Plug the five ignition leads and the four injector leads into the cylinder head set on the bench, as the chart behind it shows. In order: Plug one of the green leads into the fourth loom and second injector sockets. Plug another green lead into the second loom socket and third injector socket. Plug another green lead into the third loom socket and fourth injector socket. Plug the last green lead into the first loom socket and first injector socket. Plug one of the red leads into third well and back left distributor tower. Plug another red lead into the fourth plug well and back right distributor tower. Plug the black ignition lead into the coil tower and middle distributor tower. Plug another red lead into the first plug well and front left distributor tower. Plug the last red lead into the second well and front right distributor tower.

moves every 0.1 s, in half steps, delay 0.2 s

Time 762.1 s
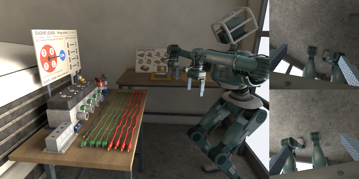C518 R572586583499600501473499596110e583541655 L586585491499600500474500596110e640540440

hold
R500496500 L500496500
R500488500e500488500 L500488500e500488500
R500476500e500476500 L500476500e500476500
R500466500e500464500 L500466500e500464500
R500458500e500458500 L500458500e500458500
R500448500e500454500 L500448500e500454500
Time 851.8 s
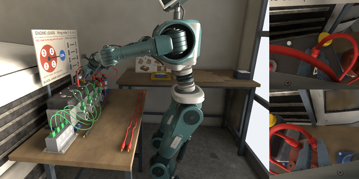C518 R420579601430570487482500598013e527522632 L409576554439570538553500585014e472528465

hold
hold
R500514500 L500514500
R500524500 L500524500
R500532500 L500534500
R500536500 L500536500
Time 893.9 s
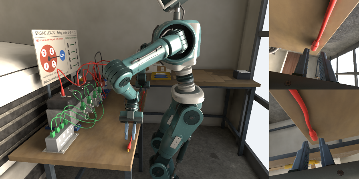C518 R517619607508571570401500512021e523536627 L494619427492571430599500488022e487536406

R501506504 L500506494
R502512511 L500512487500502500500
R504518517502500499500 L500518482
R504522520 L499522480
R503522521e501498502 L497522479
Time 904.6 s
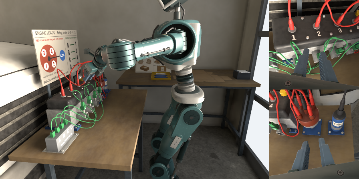C518 R473563605430570489483499599021e581511639 L437560485439569538553500585023e495516392

R500502500
hold
hold
hold
hold
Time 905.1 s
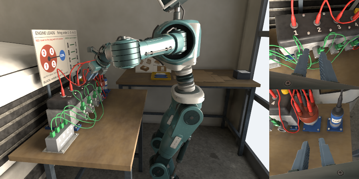C518 R475562606430571488483499599021e583511638 L439559483439570538553500585023e496516391

hold
hold
hold
hold
hold
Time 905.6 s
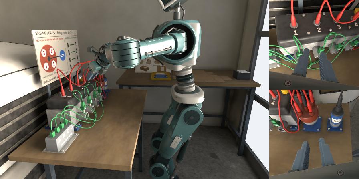C518 R475562606430571488483499599021e583511638 L439559483439570538553500585023e496516391

hold
hold
hold
hold
hold
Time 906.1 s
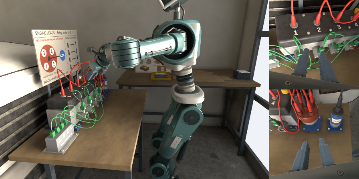C518 R475562606430571488483499599021e583511638 L439559483439570538553500585023e496516391

done
